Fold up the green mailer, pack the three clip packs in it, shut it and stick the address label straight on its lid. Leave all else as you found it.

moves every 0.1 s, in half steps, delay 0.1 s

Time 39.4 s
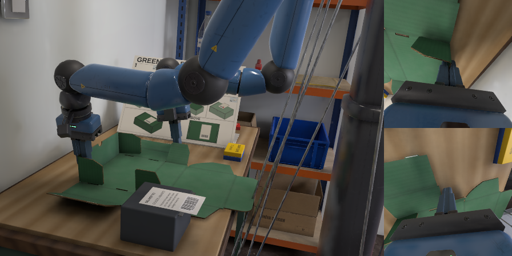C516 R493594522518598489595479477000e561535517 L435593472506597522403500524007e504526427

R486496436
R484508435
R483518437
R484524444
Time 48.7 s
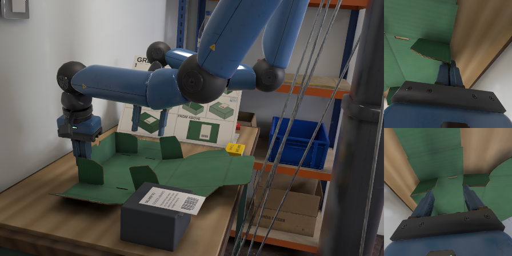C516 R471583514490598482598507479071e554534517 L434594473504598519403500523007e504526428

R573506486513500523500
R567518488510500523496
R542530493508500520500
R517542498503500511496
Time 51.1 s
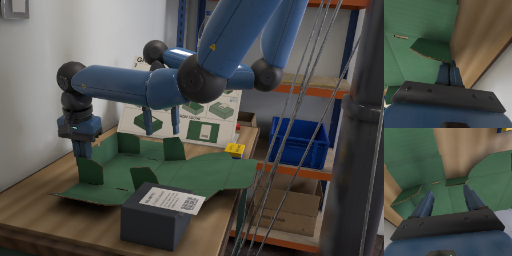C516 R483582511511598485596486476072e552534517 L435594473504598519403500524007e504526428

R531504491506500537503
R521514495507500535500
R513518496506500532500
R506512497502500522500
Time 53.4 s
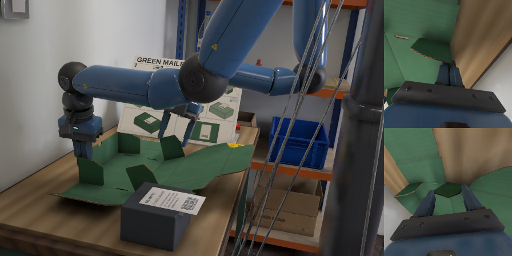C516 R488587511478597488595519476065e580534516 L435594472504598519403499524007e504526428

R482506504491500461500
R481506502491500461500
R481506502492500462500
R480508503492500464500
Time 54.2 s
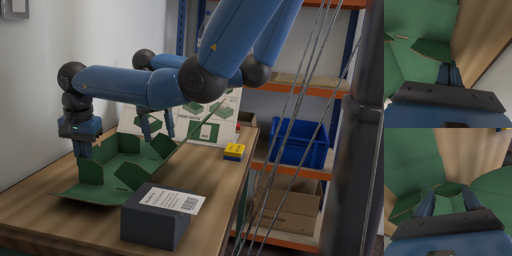C516 R479587512527593476592468477065e543532519 L435594473504598519403500524007e504526428

hold
R487502503505500507500
R473498504510500516500
R465496507511500526500
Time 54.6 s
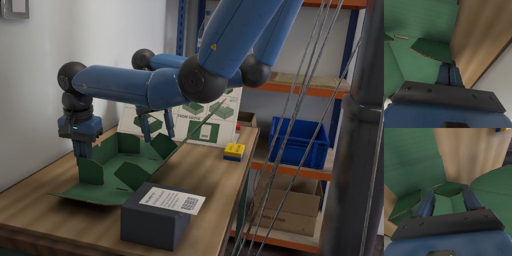C516 R479587512526594476592469477065e544532518 L435594473504598519403499524007e504526428

R464498508509500534500
R464502508508500536500
R466506509509500531500
R464514508507500517500
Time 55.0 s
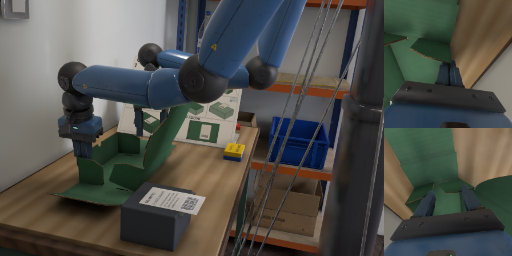C516 R472585514503599484597493476064e549533518 L435594472504598519403499524007e504526428

R464520508505500503500
R475516505
R487514503502500501500
hold
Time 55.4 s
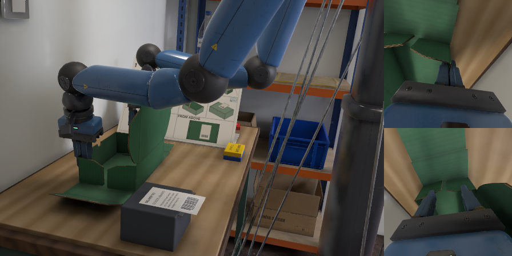C516 R466586515498599488597499476062e547533518 L435594472504598519403499523007e504526428

hold
R489504503502496501504
R487498504504494500500
R487506503
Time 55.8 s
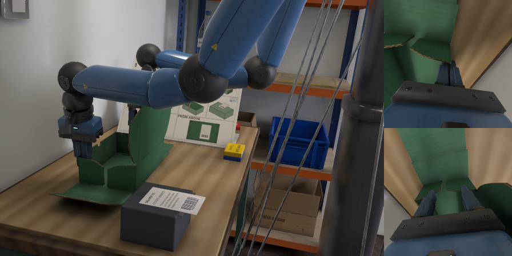C516 R466586516498599489597500477063e547533518 L435594472504598519403499523007e504526428

R493516501
R496516500
hold
hold
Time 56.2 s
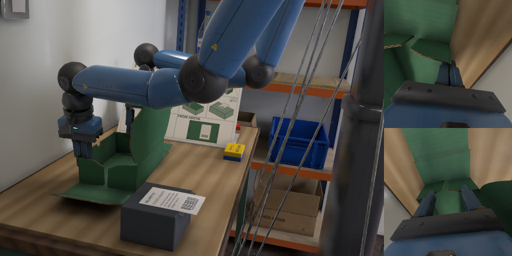C516 R465586516497599490598500478063e545533517 L435594472503598519403499522007e504526428

hold
hold
L504514502498502499540
L504514502498502499540
L504514502499504497540
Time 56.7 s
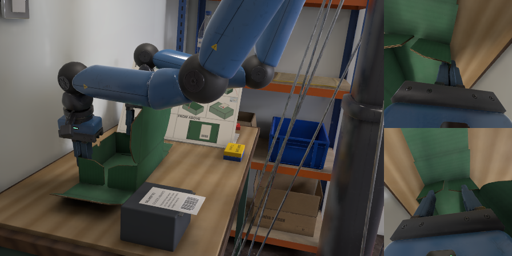C516 R465586516497599490598500478063e545533517 L435594472504598519402499522007e504526428

L504514502499504497540
L497504501500502500540
L496502500500500500531
hold
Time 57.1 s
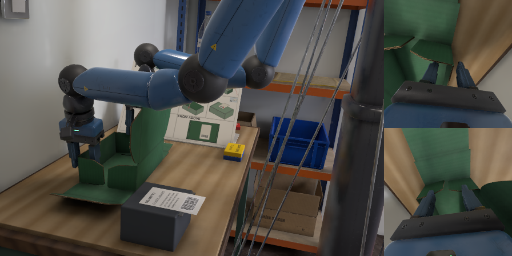C516 R465586516497599490598501478064e546533517 L436596473505598518403500524051e504526428

L497502501
L497480496500500500500
L495442488
R499514502499500497509 L494426472499506502500
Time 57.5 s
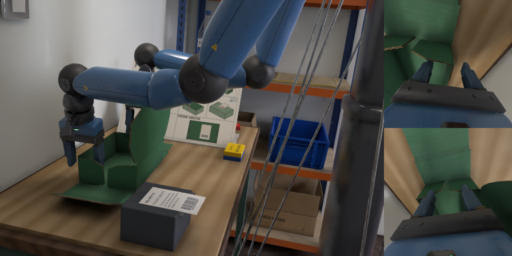C516 R465586516496599490598501478064e546533517 L436594472505598519403500524068e504526428

R497512501 L497438453496514503500
R497512501499500497516 L501458433494520503500
R496510500 L503476416494528503500
R497510501 L505486408493532505500
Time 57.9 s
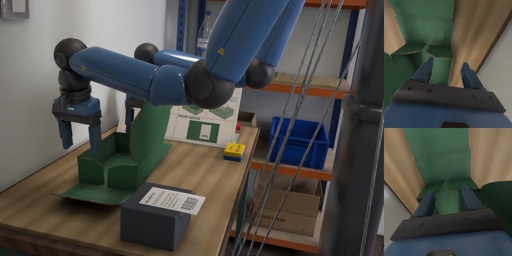C516 R464586516496599490598502478068e546533517 L436580462503599516405498532068e507528424

L508494407493534505500
L508498410493534505500
L511500413493532505500
L513504414494532503500
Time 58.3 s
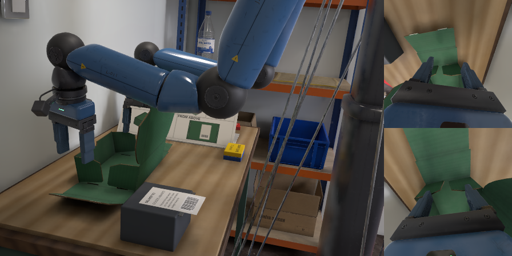C516 R464585516496599490598502478080e546533518 L437577444503599512415496552068e513531418

R500516500 L513510414492534503500
L513518419492534503500
L515528427492534503500
L516544439494534503500
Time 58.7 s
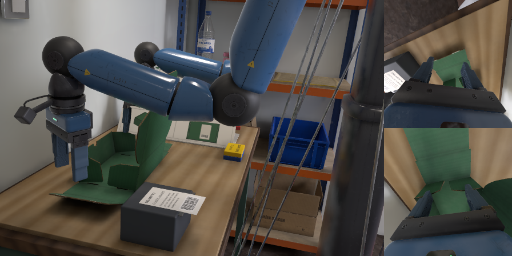C516 R464585516496599490598502478080e546533517 L441579423501600506433497574068e518533413

L519564451495534502500
L517580468495532502500
L513586489495528502500
L511562510496524500500
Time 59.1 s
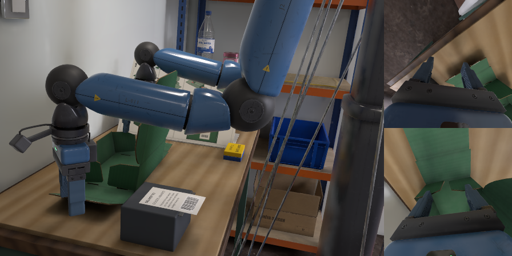C516 R464585516496599490598502478080e546533517 L445592412500600502454499589068e525534412

L507514531498520499500
L501474541500516500500
L502456544500514500500
L504454549500516500500
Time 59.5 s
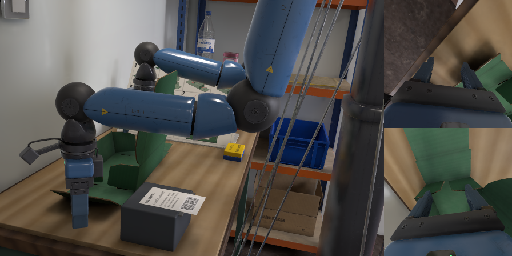C516 R464585516496599490598502478080e546533517 L447597416500600500469500595067e526534412

R500516500500498496500 L505454556500520500500
L504458565500524500500
L505462573501526498500
L507464578501526498500
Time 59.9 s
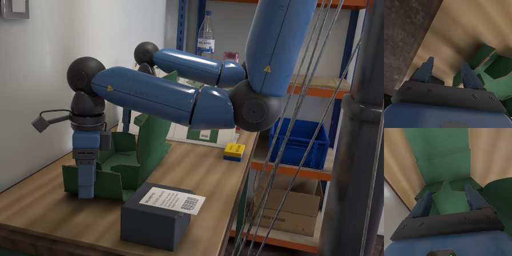C516 R464585516496599491598502479079e546533517 L449586428499600500484500599067e527534414

L508466581501528498500
L509474583501528498500
L508484585501528498500
L510494582499524497500
